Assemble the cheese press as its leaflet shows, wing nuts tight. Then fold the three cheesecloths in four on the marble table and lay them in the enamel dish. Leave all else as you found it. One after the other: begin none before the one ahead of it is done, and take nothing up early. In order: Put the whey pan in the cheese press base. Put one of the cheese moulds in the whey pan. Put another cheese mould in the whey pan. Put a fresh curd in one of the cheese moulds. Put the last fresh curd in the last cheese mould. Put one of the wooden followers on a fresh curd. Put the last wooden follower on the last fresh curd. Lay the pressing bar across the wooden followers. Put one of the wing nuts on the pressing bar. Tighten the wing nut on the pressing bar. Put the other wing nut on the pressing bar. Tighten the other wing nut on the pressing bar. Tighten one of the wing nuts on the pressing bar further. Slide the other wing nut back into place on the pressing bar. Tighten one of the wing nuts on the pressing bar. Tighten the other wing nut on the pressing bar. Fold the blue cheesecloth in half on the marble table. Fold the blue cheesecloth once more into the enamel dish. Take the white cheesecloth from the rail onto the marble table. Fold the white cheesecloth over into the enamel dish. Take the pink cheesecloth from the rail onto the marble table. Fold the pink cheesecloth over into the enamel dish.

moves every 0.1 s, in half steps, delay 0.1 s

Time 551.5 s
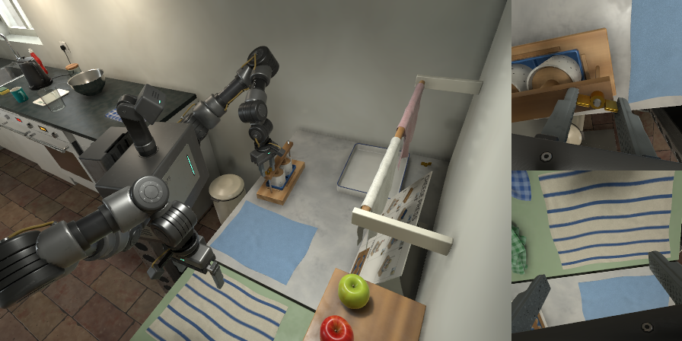C541 R440674355500600500411500547110e384601323 L484715492501600501417501444041e492620546

L497502494499546502500
L497502494499546502500
L497502494499546502500
L497502494499546502500
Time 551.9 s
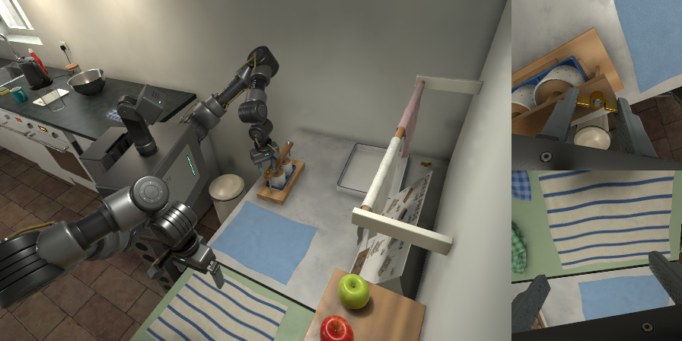C541 R440674355500600500411500547110e384601323 L484715492500600501405501469041e492621546

L497502494499546502500
L497502494499546502500
L497502494499544502500e501500498
L495502493499530502500
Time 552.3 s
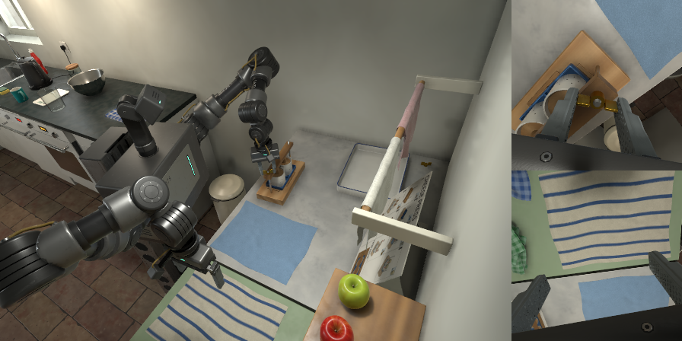C541 R440674355500600500411500547110e384601323 L484715492501600501400501503041e493621546

hold
hold
L496502495
hold
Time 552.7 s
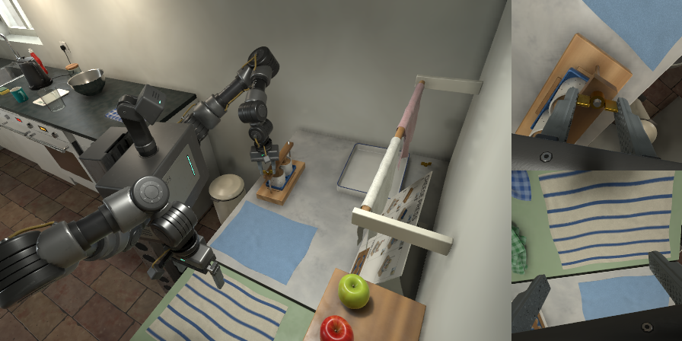C541 R440674355500600500411500547110e384601323 L484715491501600501401501512041e493621546

L496502495499510502500
L496502495499528502500
L496502495499540502500
L496502495499546502500
L496502495499546502500
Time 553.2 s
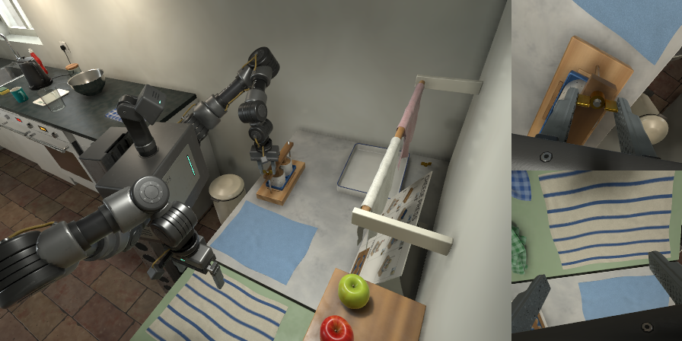C541 R440674355500600500411500547110e384601323 L484715491501600501404501527041e493621546

L496502495499546502500
L495502497501546503500e502500501
L495502497501548503500
L495502497501546503500
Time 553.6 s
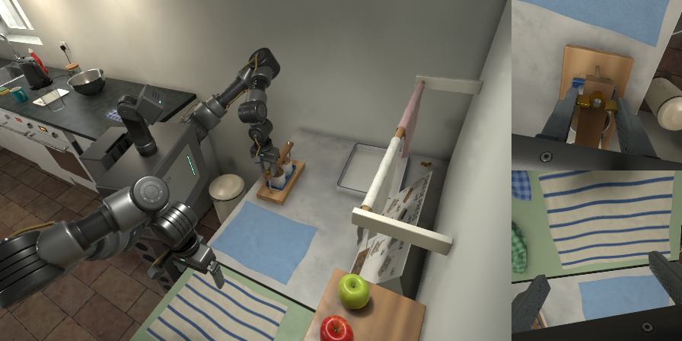C541 R440674355500600500411500547110e384601323 L484715491501600501416501555041e493622546

L493502496500546504500
L493502496500536504500
L493502496501520503500
hold
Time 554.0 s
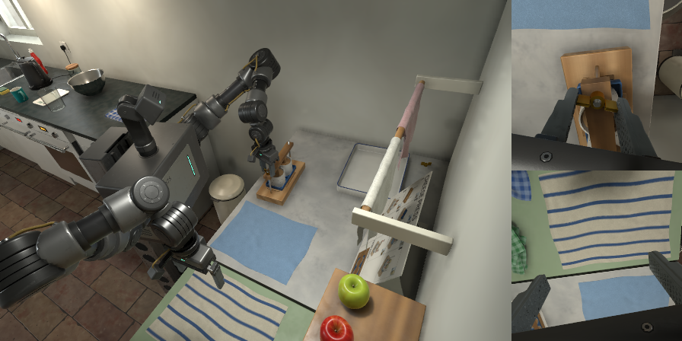C541 R440674355500600500411500547110e384601323 L484715491501600501437500578041e494623546

hold
L494502499
L494502499499504502500
L494502499499518502500
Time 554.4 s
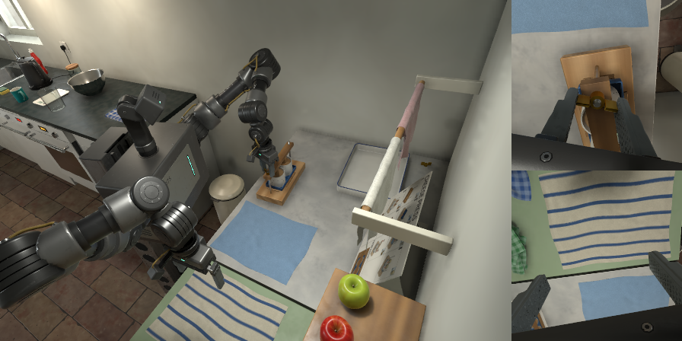C541 R440674354500600500411500547110e384601323 L484715491501600501439500579041e494623546

L494502499501534503500
L494502499501544503500e502500501
L494502499501548503500
L494502499501546503500
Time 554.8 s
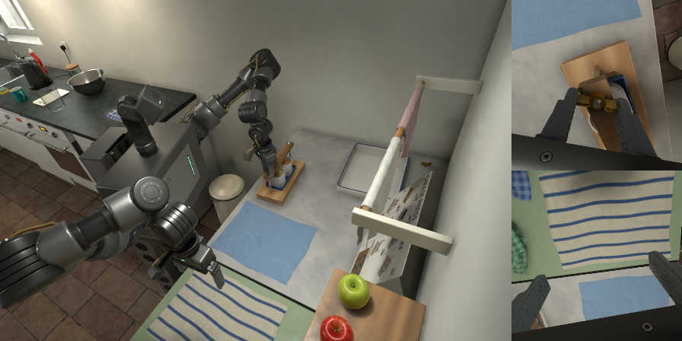C541 R440674354500600500411500547110e384601323 L484715491501600501457500591041e494623546

L494502499501546503500
L494502499501546503500
L493502501501546503500e500500500
L493502501501546503500
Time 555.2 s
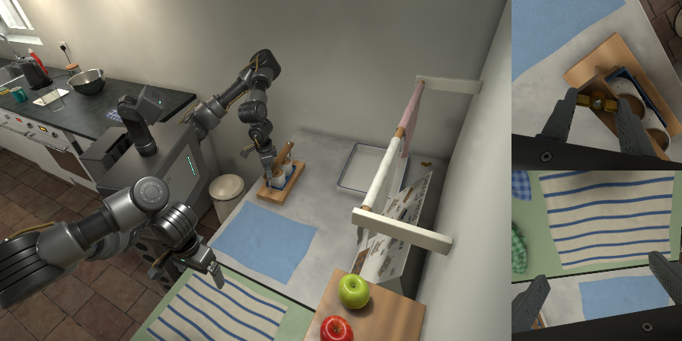C541 R440674354500600500411500547110e384601323 L484715491501600500491500600041e494624547

L493502501501544503500
L495502502503530504500
hold
hold
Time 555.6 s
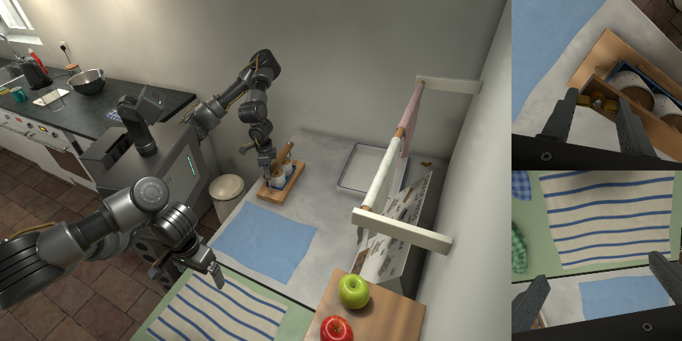C541 R440674354500600500411500547110e384601323 L484715491501600500512500599041e494624547

hold
L495500502502502501517
hold
L495500502502500501500
hold
